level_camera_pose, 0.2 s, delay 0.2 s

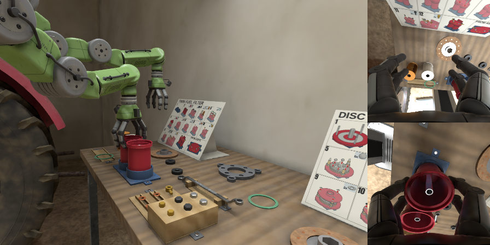R -205 200 836, 2 100 0, 60 -2 80, 69, tips 19 -43 146, 18 42 147, -18 43 146, -18 -41 146. L -140 79 1148, 0 100 0, 62 0 -78, 92, tips 18 54 147, 18 -54 147, -18 -53 147, -18 54 146. Base. Camera 1109, 0 14 99, 100 -2 0
R449550459502600500560498580069t500500500i500500500m500500500r500500500 L465520537500600500562500422092t500500500i500500500m500500500r500500500 B500500500

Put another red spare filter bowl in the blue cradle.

R449550459502600500560499580080t500492500i500509500m500508500r500490500 Lt500501500m500499500
